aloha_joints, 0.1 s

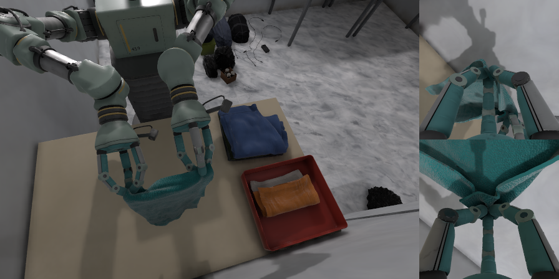R joints 126 17 -120 82 -142 60 -114, 752 -92 440, 94 0 -34, 34 9 94, 4, tips 0 -12 143, 9 4 144, -8 3 143. L joints 135 8 -135 77 80 -48 -77, 754 71 464, 94 0 -34, 34 0 94, 1, tips 0 8 148, 4 -7 147, -8 -6 148. Torso joints 308. Base. Camera 890 29 897, -41 16 -90, 27 96 5
[2.360, 0.134, -2.351, 1.340, 1.395, -0.830, -1.353, 0.01, 0.000, 0.008, 0.148, 0.004, -0.007, 0.147, -0.008, -0.006, 0.148, 2.204, 0.296, -2.088, 1.433, -2.477, 1.052, -1.995, 0.03, 0.000, -0.012, 0.143, 0.009, 0.004, 0.144, -0.008, 0.003, 0.143, 0.308, 0.000, 0.000, 0.000]

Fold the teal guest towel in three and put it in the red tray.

[2.361, 0.135, -2.352, 1.341, 1.395, -0.831, -1.350, 0.28, 0.000, -0.022, 0.128, -0.026, 0.015, 0.118, 0.027, 0.016, 0.117, 2.205, 0.298, -2.089, 1.433, -2.475, 1.055, -1.995, 0.11, 0.000, 0.006, 0.132, -0.018, -0.010, 0.122, 0.018, -0.011, 0.123, 0.308, 0.000, 0.000, 0.000]
